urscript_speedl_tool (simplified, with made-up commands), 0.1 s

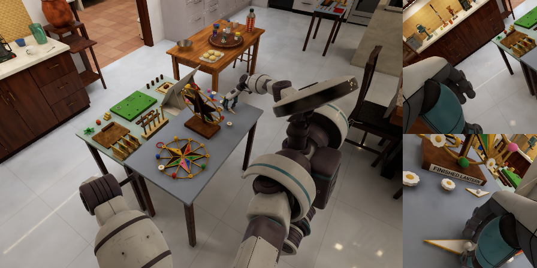R 211 1260 1542, -6 100 0, -96 -6 -27, 25, tips 21 35 153, 34 80 155, 9 80 155. L -346 750 409, -3 100 2, 79 4 -62, 50, tips 21 -23 153, 34 -93 155, 9 -93 155. Base. Camera 2085, -1 71 70, 100 2 0

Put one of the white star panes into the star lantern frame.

right: speedl(in_tool([0.000, 0.000, 0.000, 0.00, 0.00, 0.00]), a=5)
right: rq_move(216)
right: set_thumb([-0.001, 0.030, 0.000])
right: set_index([0.000, -0.031, 0.000])
right: set_middle([0.000, -0.029, 0.000])
left: speedl(in_tool([0.000, 0.000, 0.000, 0.00, 0.00, 0.00]), a=5)
left: rq_move(147)
left: set_thumb([0.000, 0.000, 0.000])
left: set_index([0.000, 0.000, 0.000])
left: set_middle([0.000, 0.000, 0.000])
set_base([0.000, 0.000, 0.00])
